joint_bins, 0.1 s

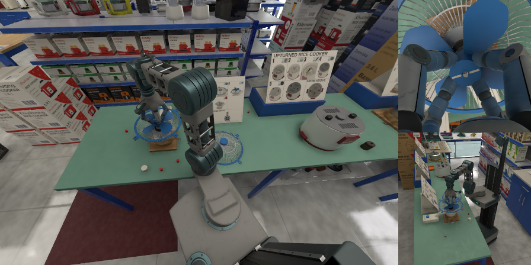R joints 4 -21 3 102 0 75 16, 546 89 1054, 0 0 -100, 100 3 0, 35, tips 0 -26 157, 28 0 157, 0 28 157, -26 0 157. Torso joints 583. Base. Head -28 51. Camera 8 128 1550, 56 -30 -78, -47 -88 0

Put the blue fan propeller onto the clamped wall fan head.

128 128 128 129 128 126 128 32 128 128 128 128 128 128 128 128 128 128 128 128 128 128 128 128 128 128
